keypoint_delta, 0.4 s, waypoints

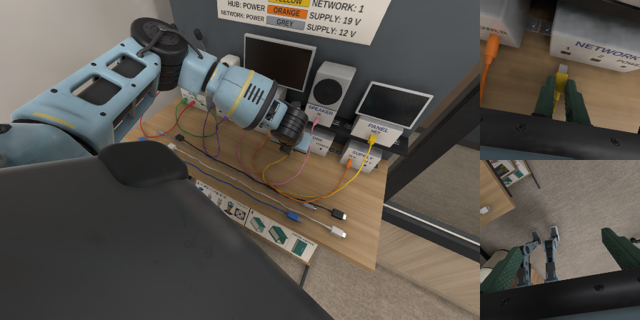R 416 204 -46, 0 100 0, 71 0 -70, 110. L 175 472 454, 28 83 47, 86 0 -51, 15. Base. Head 44 50. Camera 511, 0 77 64, 100 0 0

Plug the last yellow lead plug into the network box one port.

R500500500 L498501498494490519520490504 B500500500 E499500
